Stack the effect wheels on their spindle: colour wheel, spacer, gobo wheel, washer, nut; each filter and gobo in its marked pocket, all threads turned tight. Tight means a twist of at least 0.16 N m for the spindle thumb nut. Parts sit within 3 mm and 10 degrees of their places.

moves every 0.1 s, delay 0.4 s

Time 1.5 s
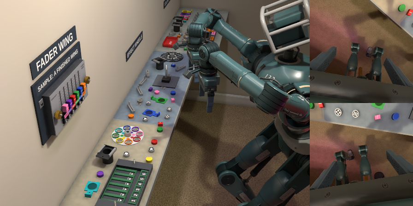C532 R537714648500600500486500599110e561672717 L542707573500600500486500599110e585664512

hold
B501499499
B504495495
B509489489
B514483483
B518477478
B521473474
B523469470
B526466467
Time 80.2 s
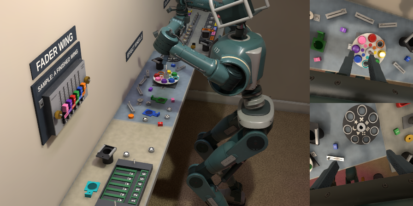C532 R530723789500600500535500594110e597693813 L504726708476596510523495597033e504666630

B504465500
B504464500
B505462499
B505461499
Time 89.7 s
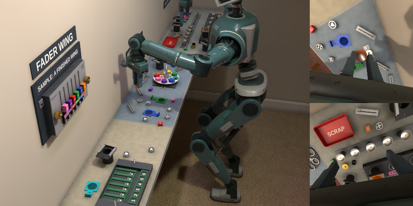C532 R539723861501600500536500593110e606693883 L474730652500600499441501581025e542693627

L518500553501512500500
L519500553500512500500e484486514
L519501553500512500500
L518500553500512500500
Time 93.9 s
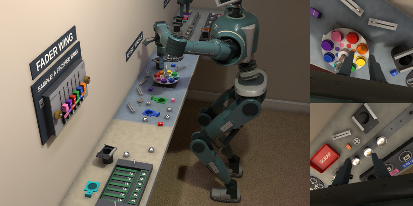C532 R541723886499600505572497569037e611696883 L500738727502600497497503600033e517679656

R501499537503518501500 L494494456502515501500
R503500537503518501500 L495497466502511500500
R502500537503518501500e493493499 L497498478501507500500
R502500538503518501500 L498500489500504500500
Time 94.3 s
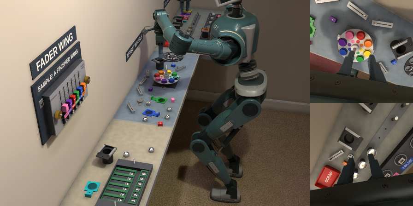C532 R542723900499600507586497551032e611697883 L499725719501600497506503600033e521678650

R502499538503518502500
R502500538503518502500 L500500500
R502500537503519501500
R502501532503518501500
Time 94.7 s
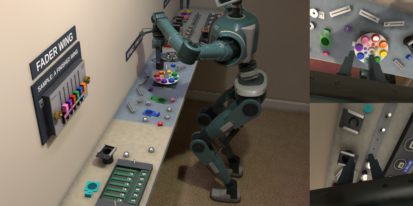C532 R543723917500599511597497523032e607694883 L497723704500600500523500597033e530683638

R502503527503517501500
R502510525503514501500
R501518524502511501500
R501531518501506500500
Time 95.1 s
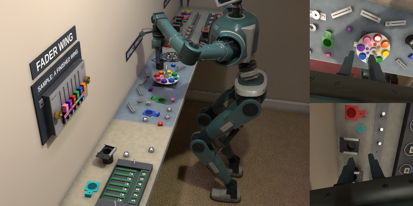C532 R544723933502599514600499497032e599691882 L497723704500600500523500597033e530683638

R500539510
R501535504
R500524501
R500511500500500501500
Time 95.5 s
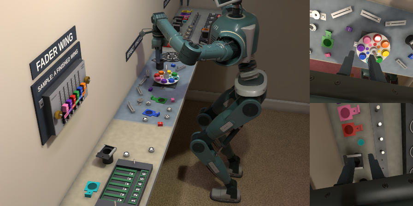C532 R545727942503599516598500479032e595691882 L497723704500600500523500597033e530683638

hold
hold
hold
R501506500
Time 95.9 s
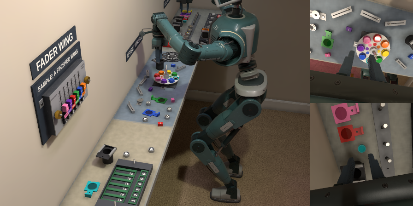C532 R545741944504599516597500477032e595696882 L497723704500600500523500597033e530683638

R502514502
R502525504
R501530505
R501528505
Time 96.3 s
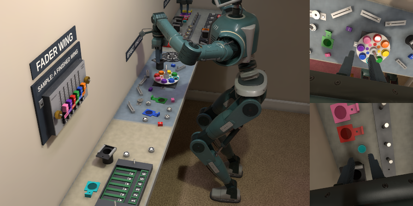C532 R545742944503599516597500477032e595696882 L497723704500600500523500597033e530683638

R501521503
R501515502
R501511502
R500506502
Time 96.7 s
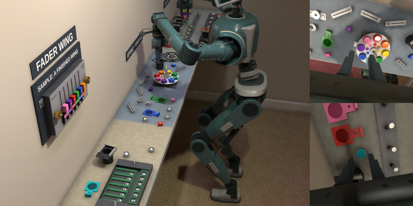C532 R546753946504599516597500477032e595700883 L497723704500600500523500597033e530683638

hold
hold
R500499500500500500483
hold
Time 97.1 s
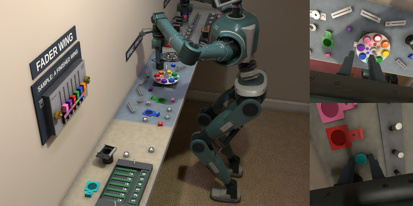C532 R546758947503599516597500477032e594701882 L497723704500600500523500597033e530683638

hold
hold
hold
hold
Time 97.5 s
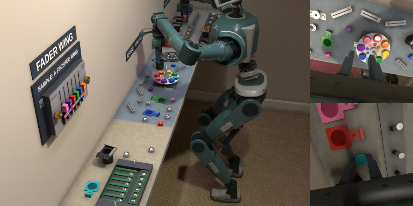C532 R546758947503599516597500477025e594701882 L497723704500600500523500597033e530683638

R499492498
R499481496
R499466494
R498456492
R497449490e502481498
R496449487
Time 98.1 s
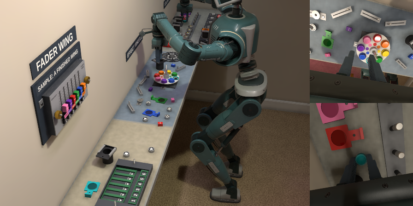C532 R546757947503599516597500477024e594701882 L497723704500600500523500597033e530683638

R494458475
R492471462
R490486453
R488495448
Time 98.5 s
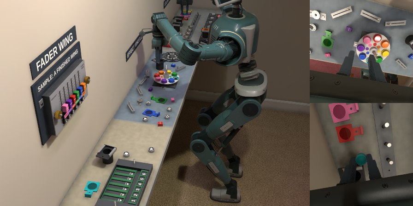C532 R545737943503599516597501477024e596693882 L497723704500600500523500597033e530683638

R488501445
R488502445
R488502445
R488502445
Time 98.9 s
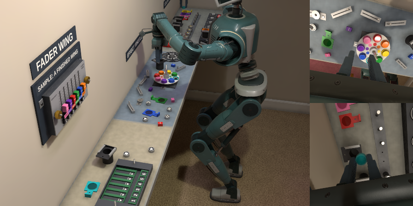C532 R542727930503598517597501477024e601693883 L497723704500600500523500597033e530683638

R487502445
R487502445e492495499
R488501445e488491498
R488501445498500500500
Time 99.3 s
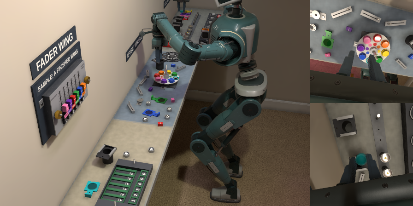C532 R536726905504598518597500477024e604695883 L497723704500600500523500597033e530683638

R488501445
R488502446
R489501448
R490500452
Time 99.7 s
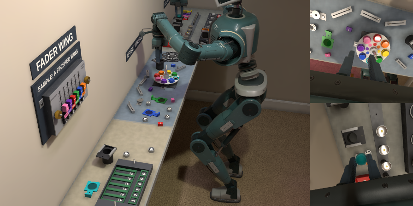C532 R531726883504598518597500477024e600692882 L497723704500600500523500597033e530683638

R492500464
R495500477e488492495
R498500489
R499500496
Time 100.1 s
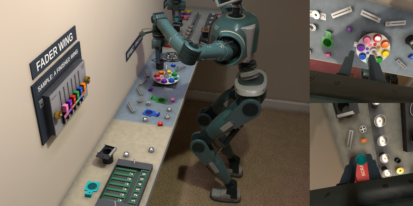C532 R526727861504598517597500477024e590689880 L497723704500600500523500597033e530683638

hold
hold
hold
B500505500
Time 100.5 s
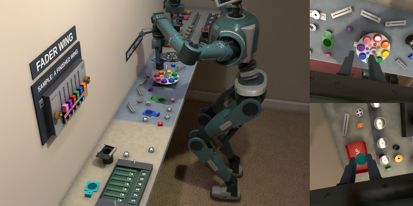C532 R524727852504599517597500477024e586686879 L497723704500600500523500597033e530683638

B500512500
B500520501
B500526501
B500531501
B500532500
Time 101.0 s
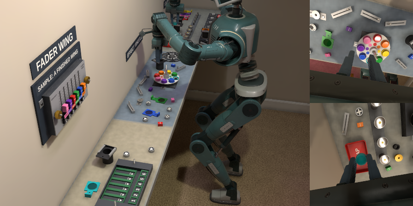C532 R524727852504599516597500477024e586686878 L497723703500600500523500597033e530683638

B500531501
B500527501
B500520501
B500512500
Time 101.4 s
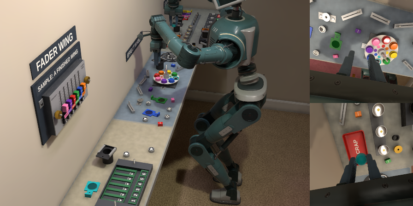C532 R521727840504599516597500478024e583686865 L494723692500600500523500597033e527683625

hold
hold
hold
hold
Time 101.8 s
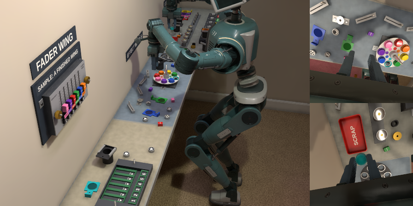C532 R518727830504599517598500478024e580686856 L492723681500600500523500597033e525683616

hold
hold
R500500491500499500500 L500500494500499500500
R501500480500497500500 L499500485
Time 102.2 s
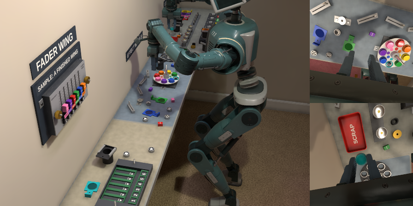C532 R518727830504599516597500478024e580686856 L492723681500600500523500597033e525683616

R501500466500496500500 L498500474500498500500
R501500455500495500500 L498500466500497500500
R501500448500493500500 L498500462500496500500
R502500445499493500500e471487483 L498500464500496500500
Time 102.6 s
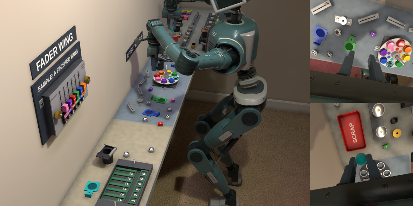C532 R518727826503599517598500480024e579686856 L492723678500600500522500598033e527684614

R502500445499493499500e469485479 L499500472
R502500446499493500500e468485475 L499500482500499500500
R501500446500493500500 L499500491
R501500445500493500500
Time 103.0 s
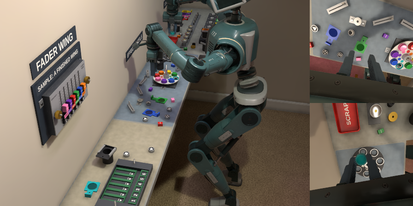C532 R518727809502598517599501487024e571683852 L491723665500600500518500598033e533688608

R502500446499493500500
R502500446499493500500
R501500445499493500500e471489459
R501500445500493500500e473489456
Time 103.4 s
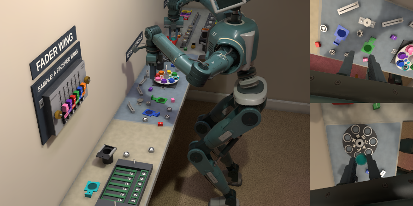C532 R518727783500598518600500498024e554676839 L490723658500600500516500599033e537691605

R501500446500493500500e476491454
R502500445499493500500
R501500445499493500500
R501500446500493501500
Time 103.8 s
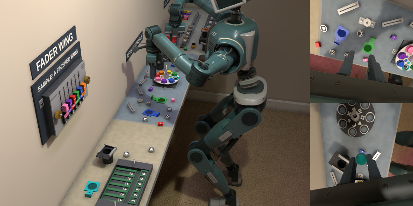C532 R519727760498598517600500509024e541672822 L490723659500600500516500599033e537691605

R501501446500493501500
R501502446500493500500
R501511450499493500500
R501523457499494500500
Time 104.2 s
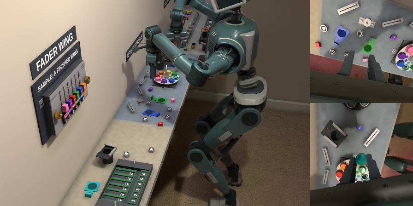C532 R519727737497598517598500519024e533670802 L490723659500600500516500599033e537691605

R501536473
R500542488
R500536498
R501525500
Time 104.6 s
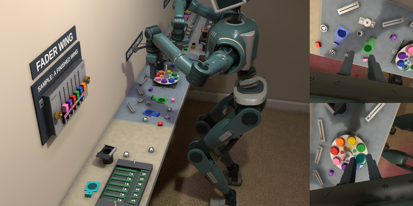C532 R519730718496599517596500527024e530671786 L490723659500600500516500599033e537691605

R500512500500499501500
R500504500
R500500500500500500500e501497500
Re501497500
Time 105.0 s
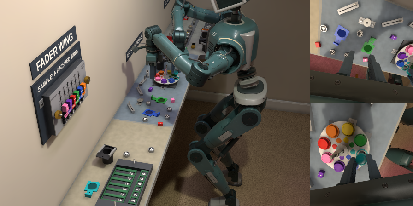C532 R519746713495599516596500528024e527680778 L490723659500600500516500599033e537691605

hold
hold
R500504500
R500509500
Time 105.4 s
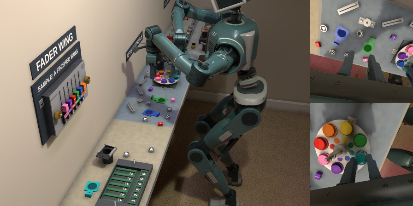C532 R520747713495599516596500529024e527679778 L490723659500600500516500599033e537691605

R500511500500500501500
R500510500501500502500
R501509500501500503500
R501508500501500503500
R500506500
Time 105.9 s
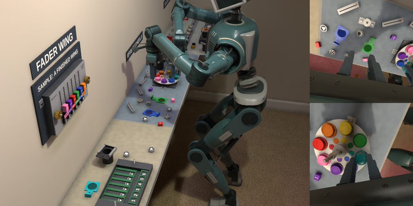C532 R519749713495599516596500529024e527681777 L490723659500600500516500599033e537691605

R500506500
hold
hold
R500503500
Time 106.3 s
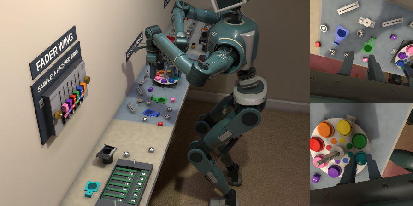C532 R519751713491598518596504529024e527680776 L490723659500600500516500599033e537691605

R500500500500499499510
R500500500500499500508
R500500500499500500500
hold
R500498500
R500490500
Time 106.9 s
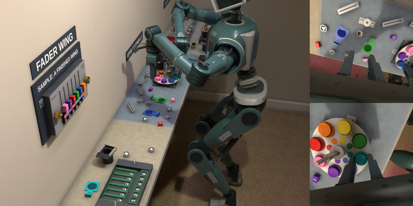C532 R519751713490598518596504529032e527680776 L490723659500600500516500599033e537691605

R500479501
R501467507
R504460517500500500496
R509468532500497499500
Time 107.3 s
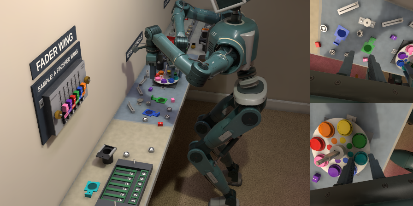C532 R520750713491598517596504529032e527680777 L490723659500600500516500599033e537691605

R512483545500493499500
R514494553499492498500
R515498555499493498500
R516500556499494498500
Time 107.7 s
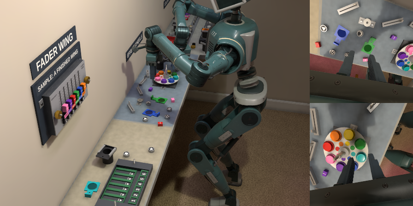C532 R521736720490598517595504530028e529673785 L490723659500600500516500599033e537691605

R516501555500494498500e521503557
R515501555500493498500e526505556
R515501555500493498500e531509557
R515501556499493499500e538513558
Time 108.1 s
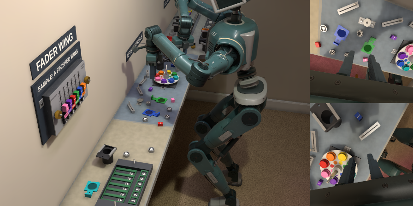C532 R527734739490599514592503539028e532672803 L490723659500600500516500599033e537691605

R515501556499493499500e545516556
R515500555500494498500e550518551
R515500555500494498500e557520547
R515500555499493499500
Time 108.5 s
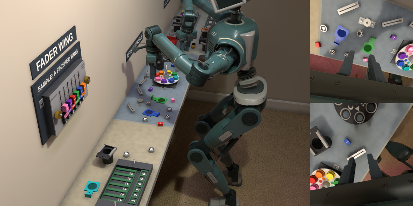C532 R534734765491599512587502549028e548676833 L490723659500600500516500599033e537691605

R515500555499493499500
R514500556500493499500
R514500556500493499500
R514501555500494498500
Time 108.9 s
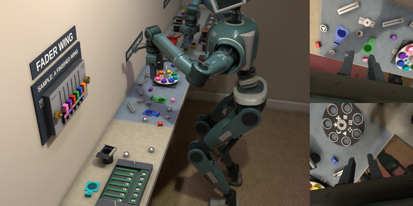C532 R541734788491599509582502557028e571685853 L490723659500600500516500599033e537691605

R514500555500494498500
R513500556500493499500
R514502555500493499500
R512511550500494499500
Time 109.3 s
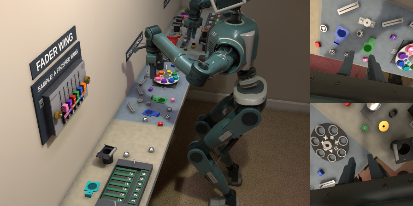C532 R547734811492599507576501564028e601696861 L490723659500600500516500599033e537691605

R510521541500495499500e534515490
R506524524e520511492
R502521510
R500512502
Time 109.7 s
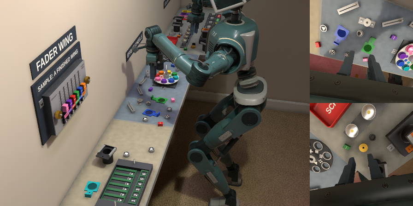C532 R553736833493600506570501571028e622704858 L490723659500600500516500599033e537691605

hold
hold
hold
R499509501
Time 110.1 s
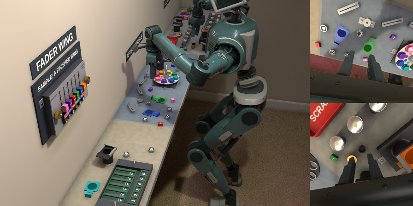C532 R555744839494600505568500573028e629707856 L490723659500600500516500599033e537691605

R499519502
R498527503
R498529502
R499524502
R500516501
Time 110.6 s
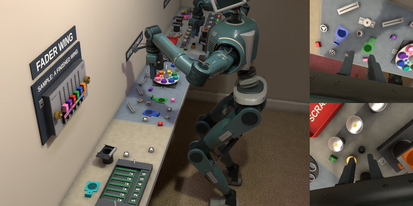C532 R555746839494600506568500573028e629707856 L490723659500600500516500599033e537691605

R500507500
hold
R500500500
R500500500500500500482
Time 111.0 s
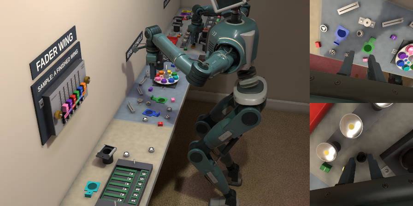C532 R554757840494600506568500573028e630707855 L490723659500600500516500599033e537691605

hold
hold
hold
hold
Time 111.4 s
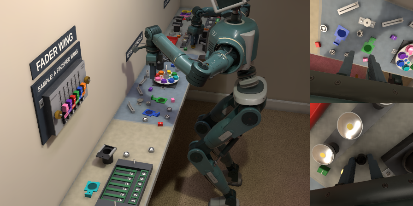C532 R554758840494600506568500573028e630707855 L490723659500600500516500599033e537691605

hold
R500491500
R501479499
R502464498
R502453497
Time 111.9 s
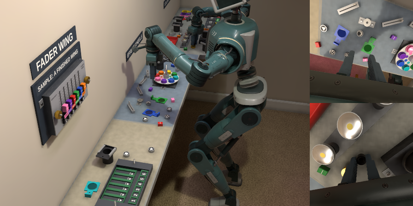C532 R554758840494600506568500573021e630707855 L490723659500600500516500599033e537691605

R501448494
R499448489
R494459475500498499500
R487473460500495499500
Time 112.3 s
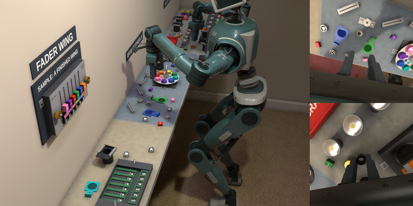C532 R555745839493600506568500573021e629707856 L490723659500600500516500599033e537691605

R482487451500493500500
R480496448500493500500
R480501447499494500500e446477500
R480501446499494500500e444474495
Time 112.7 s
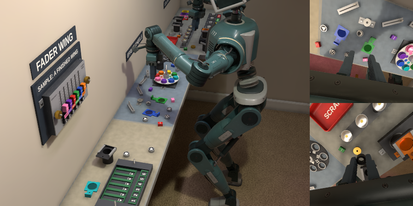C532 R554729832494600506567500574021e622704858 L490723659500600500516500599033e537691605

R479500446499493500500
R479501446499493500500
R479501446499494500500
R479501447499494500500e442479471
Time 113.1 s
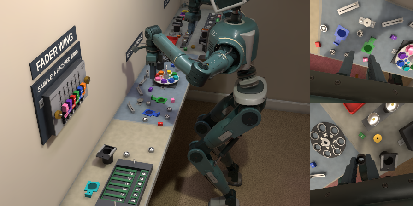C532 R544727808493600506559500581021e594692860 L490723659500600500516500599033e537691605

R479500447499493500500e446480466
R479500447499493501500
R479501447499494501500
R478501446500494500500
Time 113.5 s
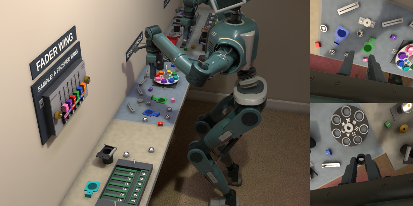C532 R535727786493600505551499586021e569683851 L490723659500600500516500599033e537691605

R478500446500493500500e461489453
R479500447499493501500
R479500448499493501500
R478501448499494501500
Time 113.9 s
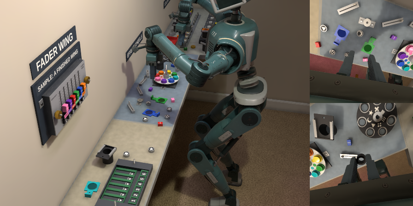C532 R527727767493600504544500590021e553678839 L490723659500600500516500599033e537691605

R478501447500494501500
R478500447500493501500
R479500449499493501500
R480501454499494501500e492500455
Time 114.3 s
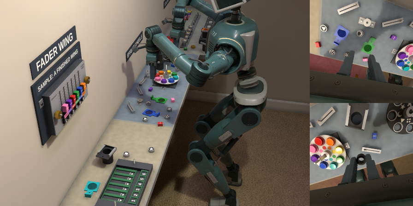C532 R517727742492600503534500594021e535675814 L490723659500600500516500599033e537691605

R486505468
R492508482500498501500
R496507494
hold
